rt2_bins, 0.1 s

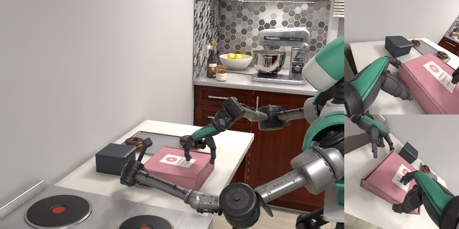R 494 -10 85, 2 1 -100, 100 1 2, 70, tips 15 5 124, 24 89 125, 6 90 125, -10 40 66, -21 39 59. L 644 122 47, -27 -74 -62, -94 35 0, 90, tips 15 6 125, 24 -99 126, 6 -99 125, -10 -40 66, -22 -39 59. Base. Camera 103 1293 681, 34 -89 -30, -93 -36 0

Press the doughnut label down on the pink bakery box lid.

0 128 128 129 128 138 127 69 128 128 128 128 128 128 128 128 128 128 128 128 128 128 128 128 128 128 128 128 128 16 128 128 128 128 128 128 128 128 128 128 128 128 128 128 128 128 128 128
